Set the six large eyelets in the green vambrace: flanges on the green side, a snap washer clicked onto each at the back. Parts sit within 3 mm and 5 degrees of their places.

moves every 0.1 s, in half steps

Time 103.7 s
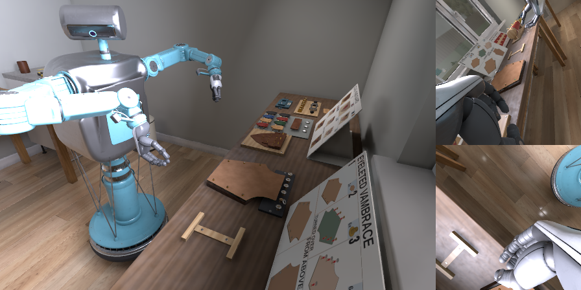C530 R460604405585535459469594515012t515534624i521560625m504561625e380553375 L500601537503599485479515596013t518473606i518433608m506456574e448553620

B514490500
B525484500
B534477501
B542472501
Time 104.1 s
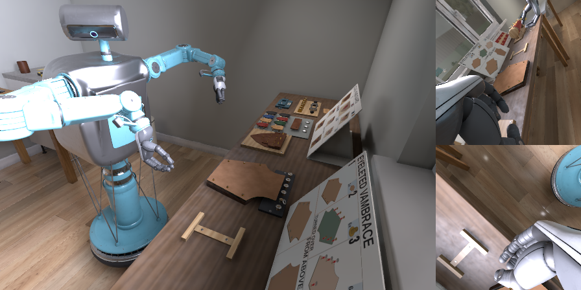C530 R466604395585535459469594515012t515534624i521560625m504561625e386553364 L506601527503599485478515596013t518473606i518433608m506456574e454552610

B547468500
B550466500
B552465501
B552465501
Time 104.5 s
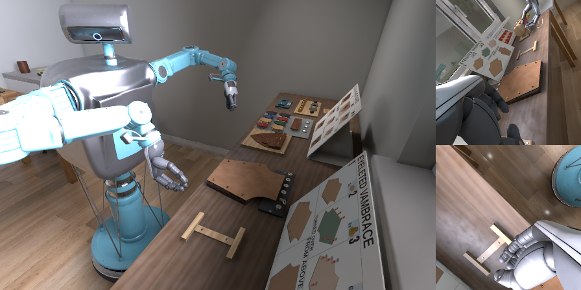C530 R480604372585535459469594515012t515534624i521560625m504561625e400553341 L519601504503599485478515596013t518473606i518433608m506456574e467552587

B549467500
B544470500
B538475501
B530480501
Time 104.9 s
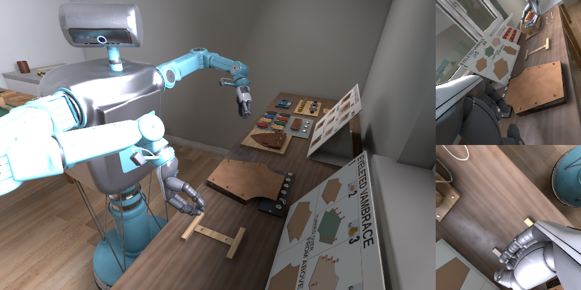C530 R492604351585535460469594515012t515534624i521560625m504561625e412553320 L532601483503599486478515596013t518473606i518433608m506456574e479553566

B521486500
B511492500
hold
hold
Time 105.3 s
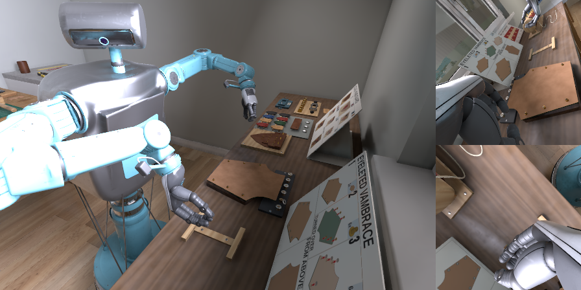C530 R496604344585535460469594515012t515534624i521560625m504561625e416553314 L535601477503599486478515596013t518473606i518433608m506456574e483553560

hold
hold
hold
hold
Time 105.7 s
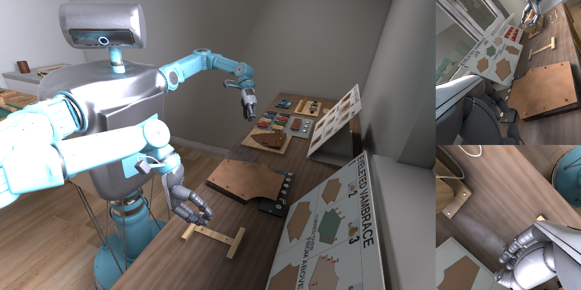C530 R496604345585535460469594515012t515534624i521560625m504561625e416553314 L535601477503599485478515596013t518473606i518433608m506456574e483553560

hold
L508508490500498500500
L520518480502494502500e530622488
L540534464504488502500e552672460
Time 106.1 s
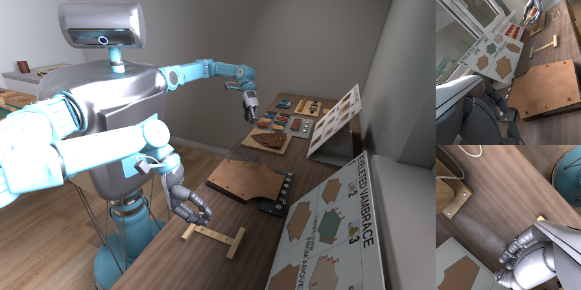C530 R496604345585535460469594515012t515534624i521560625m504561625e416553314 L538604474503599486475514596013t518473606i518433608m506456574e485563559

L554542446506484502500e563646433
L557548434506484502500
L557548434506484502500
L557548438506482502500
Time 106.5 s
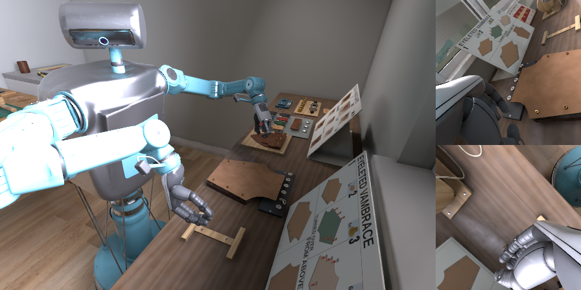C530 R496604345585535460469594515012t515534624i521560625m504561625e416553314 L550614461502600491464509593013t518473606i518433608m506456574e498588544

L557548438506482500500
L559550438506482500500
L557550438506484502500
L557550438506484502500
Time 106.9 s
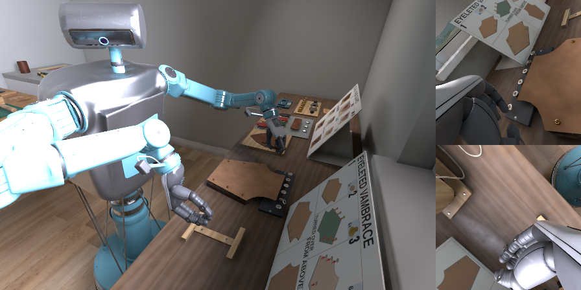C530 R496604345585535460469594515012t515534624i521560625m504561625e416553314 L562625448500600495452504588013t518473606i518433608m506456574e506596527

L557550438506484500500
L559550438506482500500
L556548442506484500500
L542538456504490498500
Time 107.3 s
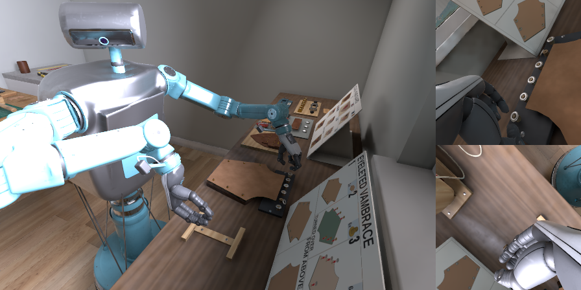C530 R496604345585535460469594515012t515534624i521560625m504561625e416553314 L573635436499600499443500582013t518473606i518433608m506456574e511599509

L526528474502496498500
L512520490
L504518498
L500514500
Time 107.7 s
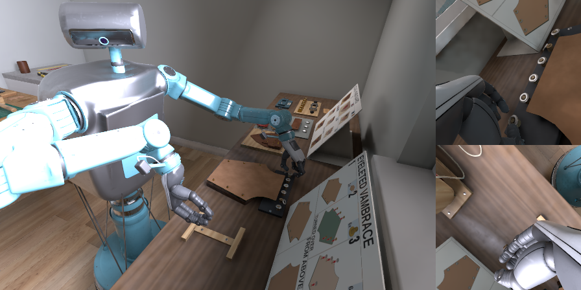C530 R496604345585535460469594515012t515534624i521560625m504561625e416553314 L575639434500600500442500581013t518473606i518433608m506456574e512599504

L500510500
hold
L500502500
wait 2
Lt500495500i500505500
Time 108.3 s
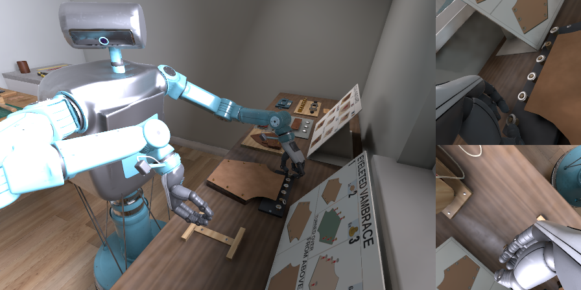C530 R496604345585535460469594515012t515534624i521560625m504561625e416553314 L575640434500600500442500581013t518473606i518433608m506456574e512600504

hold
Li500505500
Li501505500
Lt500499500i501505500
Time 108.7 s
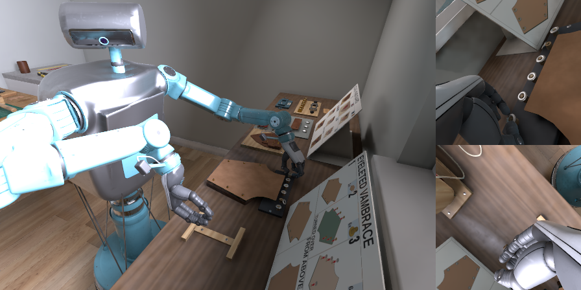C530 R496604345585535460469594515012t515534624i521560625m504561625e416553314 L575640434500600500442500581005t518468606i518439608m506456574e512600504

Lt500499500i501506500
Lt500501500i500501499
Lt500498498i500503497m500500498
Lm500500497
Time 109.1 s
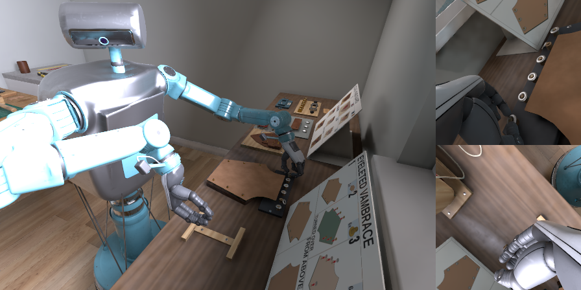C530 R496604345585535460469594515012t515534624i521560625m504561625e416553314 L575640434500600500442500581005t518469607i518441608m506456573e512600504

Lt501496498i501504498
Lm500500497
Lt500497499m500500497
Lm500500497
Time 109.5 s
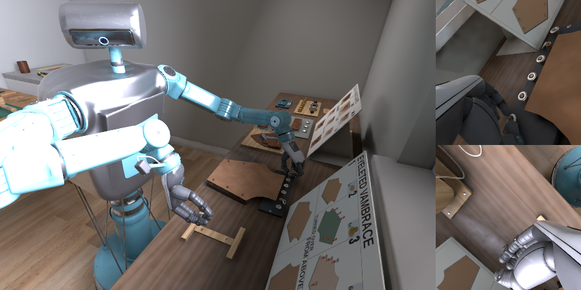C530 R496604345585535460469594515012t515534624i521560625m504561625e416553314 L575640434500600500442500581005t518468606i519440608m506456569e512600504

Lm500500497
L500498500
L500492500m500500497
L502486500
